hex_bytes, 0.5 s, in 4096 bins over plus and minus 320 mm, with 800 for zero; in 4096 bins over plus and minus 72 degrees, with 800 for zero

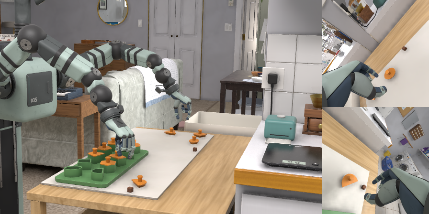R -106 429 1479, 0 100 0, 75 0 -67, 18, tips 13 18 105, 13 61 106, 5 36 62, -8 34 55. L 104 428 2075, 0 100 -1, -97 0 26, 18, tips 13 -18 104, 13 -61 106, 6 -37 62, -9 -34 55. Base. Camera 1305, 0 18 98, 100 -2 0

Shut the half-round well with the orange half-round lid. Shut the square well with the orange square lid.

8CA85D89B7FF801954C7480080080080080080080080080080080080062D7128748017FF902C79800800800800800800800800800800800800800800800
